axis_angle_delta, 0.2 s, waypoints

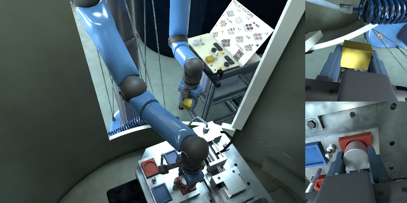R 666 -213 439, -1 0 -100, 98 -22 -1, 43. L 382 50 384, 3 -1 -100, -96 -27 -2, 50. Base. Camera 853 -485 1252, -52 36 -78, 58 81 0

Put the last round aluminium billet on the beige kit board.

right position: -1.0 0.3 2.8; rotation: 0.12 -0.72 0.68 1.5; gripper: 3.1
left position: -0.1 0.0 0.2; rotation: 0.23 -0.79 -0.57 0.2; gripper: 3.7
base: 0.0 0.0 0.0
